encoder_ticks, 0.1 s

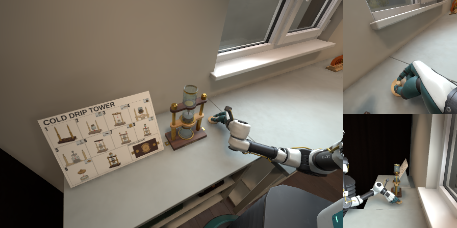R joints -8 31 114 -26 -75 137, 434 -473 31, 76 -16 -63, -21 -98 0, 4, tips 15 33 124, 16 60 126, 6 45 62, -10 42 56, -22 42 51. Torso joints 260. Base. Camera 369 200 662, 33 -64 -69, -89 -46 1
1956,2395,3350,1747,1191,3603,4,15,33,124,16,60,126,6,45,62,-10,42,56,-22,42,51,260,0,0,2048

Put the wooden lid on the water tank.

1958,2408,3368,1760,1172,3598,0,16,44,121,17,50,122,6,45,62,-11,42,57,-22,42,51,261,0,0,2048
